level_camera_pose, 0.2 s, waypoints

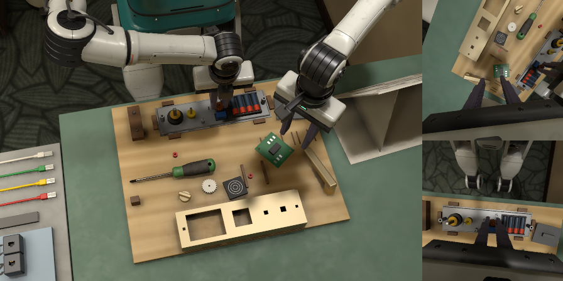R 48 1058 638, -2 99 14, 99 0 16, 18. L 208 950 493, 0 100 0, -78 0 62, 44. Base. Camera 1904, 2 89 45, 100 -3 0
R512765410498599514599500516018 L552738373500600500422500562044 B500500500

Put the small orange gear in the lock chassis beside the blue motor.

R512766410498599514599500516009
